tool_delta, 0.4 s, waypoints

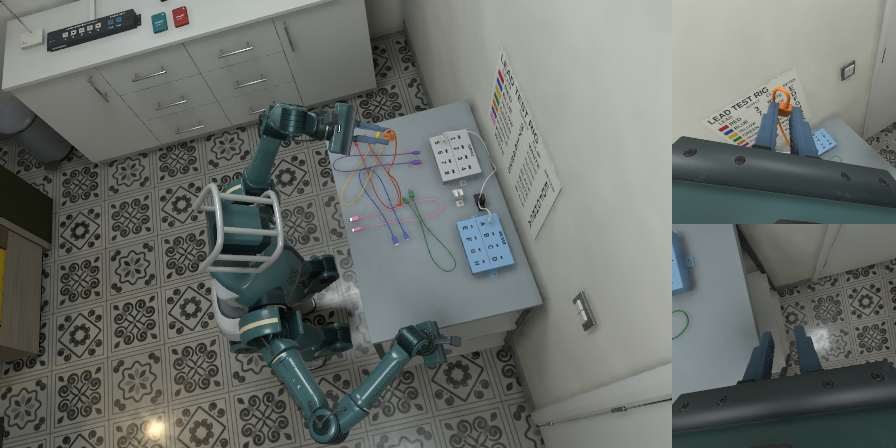R 65 1534 267, 42 90 9, 19 1 -98, 26. L -55 1045 659, 95 31 -9, -25 54 -80, 15. Base. Camera 1699, -15 91 39, 99 16 0

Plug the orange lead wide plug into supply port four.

R500500500 L500500500500500500485
